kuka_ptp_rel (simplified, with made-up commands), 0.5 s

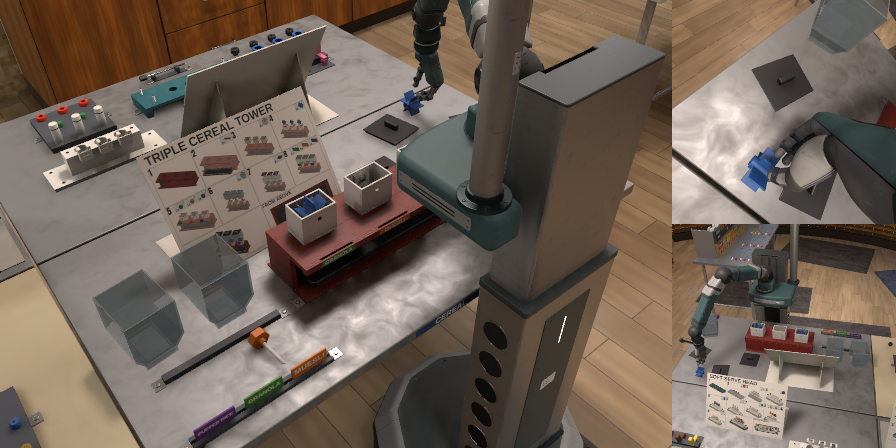R joints 29 61 78 41 151, 606 -292 890, 58 1 -81, -81 0 -58, 16, tips 15 31 125, 21 63 126, 4 62 126. Torso joints 763. Base. Camera -570 828 1811, 62 -43 -66, -60 -80 -4

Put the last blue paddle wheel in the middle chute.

PTP_REL {A1 -0.48, A2 4.46, A3 -4.37, A4 -0.08, A5 0.48}
